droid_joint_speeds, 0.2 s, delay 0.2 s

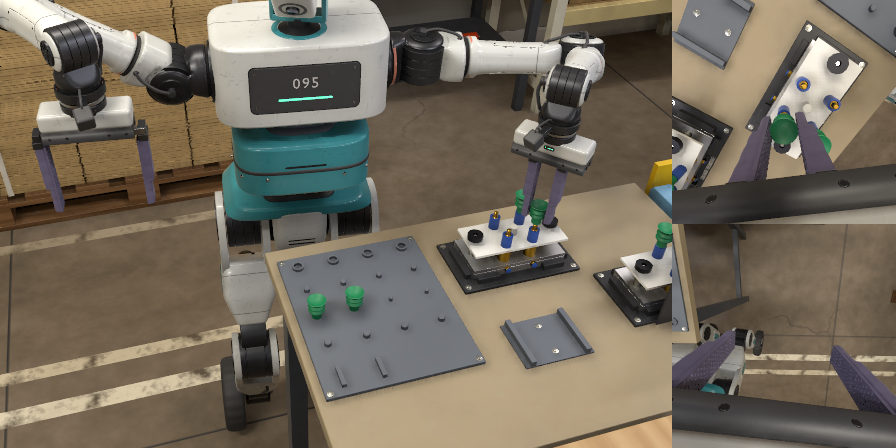R joints -12 126 31 105 -52 95 -150, 370 -348 256, 0 0 -100, 0 -100 0, 128. L joints 84 83 -66 117 -82 106 -8, 355 397 125, 1 0 -100, -68 -73 0, 32. Torso joints 336. Base. Camera 1365 -159 991, -76 14 -64, 17 99 1

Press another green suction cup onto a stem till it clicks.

[0.00, 0.00, 0.00, 0.00, 0.00, 0.00, 0.00, 0.00, -0.04, 0.02, -0.02, 0.02, -0.03, -0.06, -0.01, 0.83, 0.000, 0.000, 0.000, 0.00]
